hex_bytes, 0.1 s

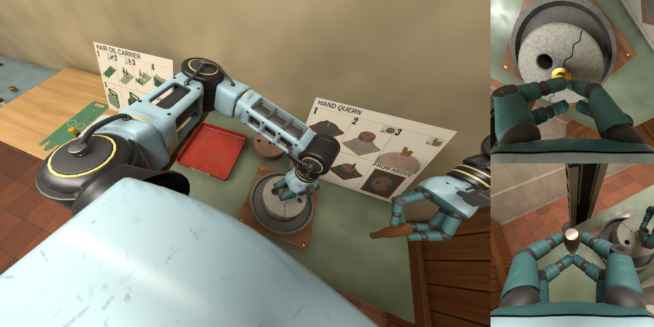R 354 395 67, -59 66 -47, -62 0 78, 20, tips 19 -18 130, 19 18 130, -19 6 127, -19 -6 127. L 155 514 193, 0 100 0, 96 0 30, 0, tips 1 -3 131, 19 -13 106, -19 -12 106, -19 13 105. Base. Head 37 60. Camera 646, 0 86 50, 100 0 0

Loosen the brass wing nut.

801805800800800800F5180080080080080080080080080080080080082E7BA7FC800800800FFF800800800800800800800800800800800800800800800800800
